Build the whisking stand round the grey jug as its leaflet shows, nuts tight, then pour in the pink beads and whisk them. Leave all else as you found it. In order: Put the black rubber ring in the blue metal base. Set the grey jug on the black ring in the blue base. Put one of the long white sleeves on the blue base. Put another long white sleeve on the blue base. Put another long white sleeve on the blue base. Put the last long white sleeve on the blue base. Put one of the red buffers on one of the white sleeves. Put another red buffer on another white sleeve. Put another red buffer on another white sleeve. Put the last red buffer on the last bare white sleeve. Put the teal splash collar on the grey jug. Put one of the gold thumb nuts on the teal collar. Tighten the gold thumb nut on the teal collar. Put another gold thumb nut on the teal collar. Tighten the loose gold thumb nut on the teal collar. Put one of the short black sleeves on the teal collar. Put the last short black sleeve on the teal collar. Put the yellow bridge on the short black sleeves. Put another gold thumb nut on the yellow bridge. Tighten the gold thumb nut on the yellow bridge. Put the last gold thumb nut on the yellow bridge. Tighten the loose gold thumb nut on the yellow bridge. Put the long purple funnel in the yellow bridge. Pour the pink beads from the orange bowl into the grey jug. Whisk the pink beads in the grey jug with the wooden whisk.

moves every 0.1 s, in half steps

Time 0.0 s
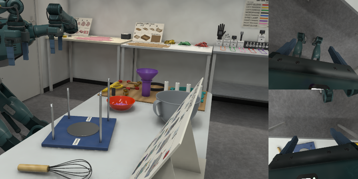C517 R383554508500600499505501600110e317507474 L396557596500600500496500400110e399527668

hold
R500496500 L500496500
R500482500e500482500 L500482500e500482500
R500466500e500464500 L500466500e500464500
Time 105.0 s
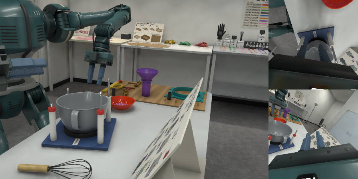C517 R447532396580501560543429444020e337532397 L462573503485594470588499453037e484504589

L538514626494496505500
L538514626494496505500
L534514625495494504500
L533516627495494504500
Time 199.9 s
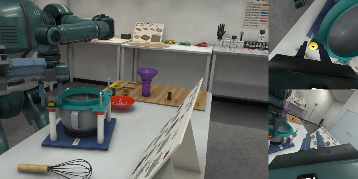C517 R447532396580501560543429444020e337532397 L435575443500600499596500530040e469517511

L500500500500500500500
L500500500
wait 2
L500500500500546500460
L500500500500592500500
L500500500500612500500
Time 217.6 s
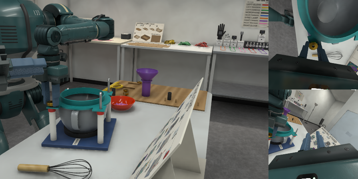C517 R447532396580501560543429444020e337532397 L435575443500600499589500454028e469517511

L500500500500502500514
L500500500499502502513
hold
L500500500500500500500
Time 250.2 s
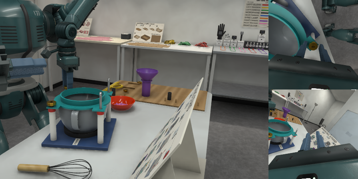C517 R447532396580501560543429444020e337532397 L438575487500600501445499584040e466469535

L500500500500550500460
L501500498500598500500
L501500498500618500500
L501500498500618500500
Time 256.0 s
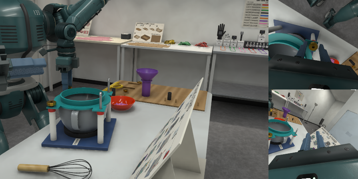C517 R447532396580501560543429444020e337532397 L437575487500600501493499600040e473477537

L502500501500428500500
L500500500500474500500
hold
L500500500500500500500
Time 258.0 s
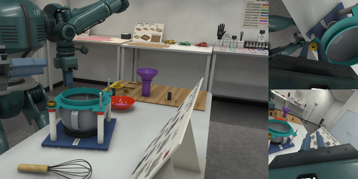C517 R447532396580501560543429444020e337532397 L438576487503600501547499412028e481490540

L496500492499614504500e506514502
L495500494499616504500e503514500
L494500495500614503500e504514501
L494500495500616503500e504516501
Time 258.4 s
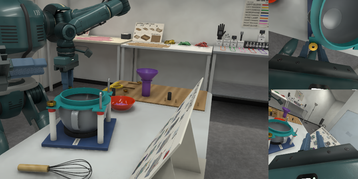C517 R447532396580501560543429444020e337532397 L438576487502600500468501405028e482493541

L492500497500612503500e504514501
L500500500500472500500e498496499
hold
hold
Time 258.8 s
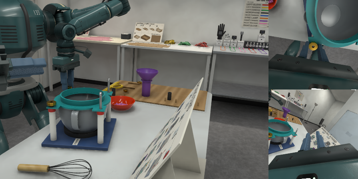C517 R447532396580501560543429444020e337532397 L437576487502600501468501405028e482493541

hold
hold
L501500498498512499500
L501500498498526499500
L501500498500538500500
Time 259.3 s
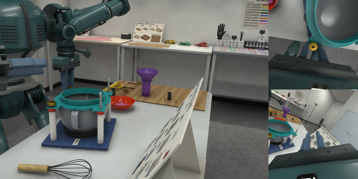C517 R447532396580501560543429444020e337532397 L438576487502600500462501407028e482494541

L500500500500540500500
L500500500500540500500
L498500499500540500500
L500500500502538501500
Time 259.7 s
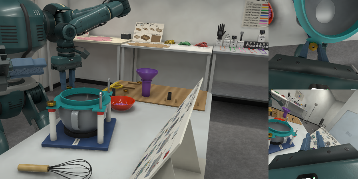C517 R447532396580501560543429444020e337532397 L438576487502600499439501421028e483495541

L500500500500536500500
L500500500500524500500
hold
hold
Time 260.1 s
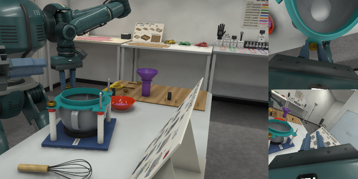C517 R447532396580501560543429444020e337532397 L438576487502600499427501431028e483496542

L500500500500504500515
L500500500500504500513
hold
hold
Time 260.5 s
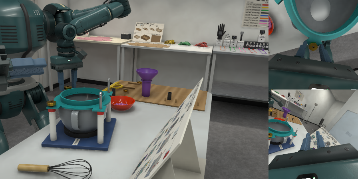C517 R447532396580501560543429444020e337532397 L438576487502600499426501433041e483496542

hold
hold
L500480500
L500458503500498500500
L505434514502494501500e495462531
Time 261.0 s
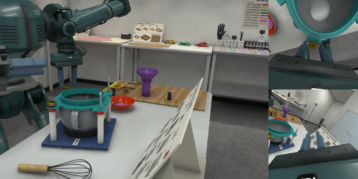C517 R447532396580501560543429444020e337532397 L438571487502600499426501432041e483494543

L515422531503492502500
L529430559505488504500
L541454585505486504500
L551480605505482506500e507514638
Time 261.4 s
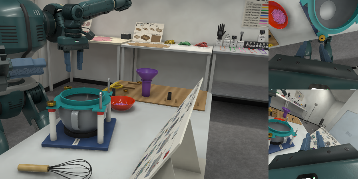C517 R447532396580500560543429444020e337532397 L442559495500600501431501427041e484489560

L558500616505480506500e498530650
L557518617507480508500e487546652
L557528617507478508500
L556536616507478508500
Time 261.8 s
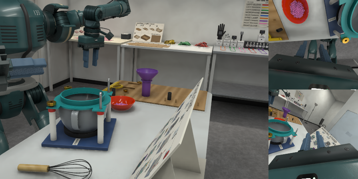C517 R447532396580501560543429444020e337532397 L456560522493600504444500417041e482498592

L556542616507478508500
L554548615506478509500
L552552614506478509500
L552558611505480506500
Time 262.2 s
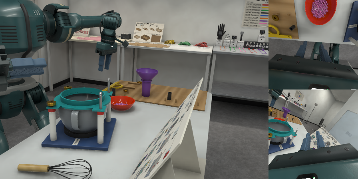C517 R447532396580501560543429444020e337532397 L468569546486599506458499409041e467515618

L550562610505482506500
L543566599504484505500e426546549
L534568585505488504500e442538534
L521560558503492502500e462522521
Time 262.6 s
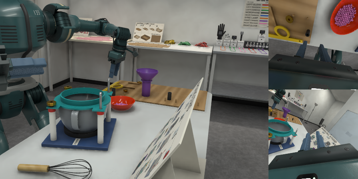C517 R447532396580501560543429444020e337532397 L477582566481598506468499405041e452525630

L509548534
L504528515
hold
hold
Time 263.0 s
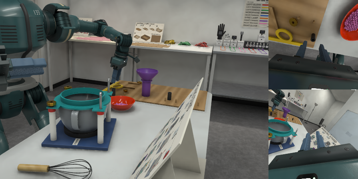C517 R447532396580501560543429444020e337532397 L478589571480598506470500405041e449526631

hold
L499514502501500498492
L496530502e504486501
L492546504e507484498
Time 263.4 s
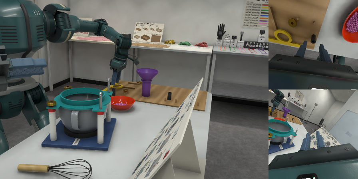C517 R447532396580501560543429444020e337532397 L478593571481598507470501405041e450525631

L491552506e506486499
L492548504e508490496
L492538504e507492498
L496522502
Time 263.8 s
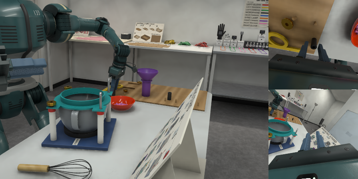C517 R447532396580501560543429444020e337532397 L476602572481598507470501405033e452522630

hold
L500500500500498500500
hold
hold
L500500500500500500467
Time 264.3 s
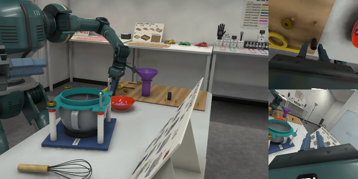C517 R447532396580501560543429444020e337532397 L476603572481598507470501404033e452522630

hold
hold
hold
hold
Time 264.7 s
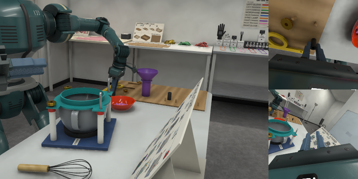C517 R447532396580501560543429444020e337532397 L476603572481598507470501405018e452522630

hold
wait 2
L500482500
L501460496
L504434481
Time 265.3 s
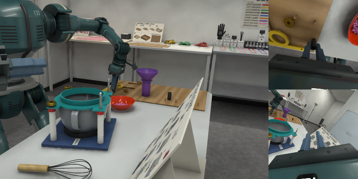C517 R447532396580501560543429444020e337532397 L476597571481598507470501404018e451522631

L510418463
L518414436
L523418412
L525428396
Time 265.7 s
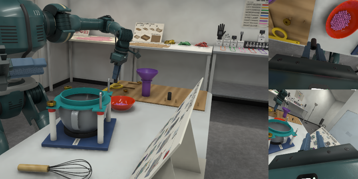C517 R447532396580501560543429444020e337532397 L480579556481598507470501404018e460520625

L522438390499502502500
L520446386e581452408
L520450383
L518454382
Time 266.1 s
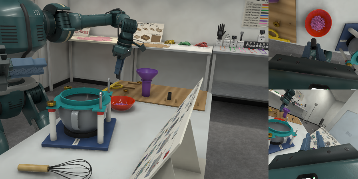C517 R447532396580501560543429444020e337532397 L484568532480598507470501405018e477510605

L515458379
L512460380
L509462377e530466385
L505466376e521468378
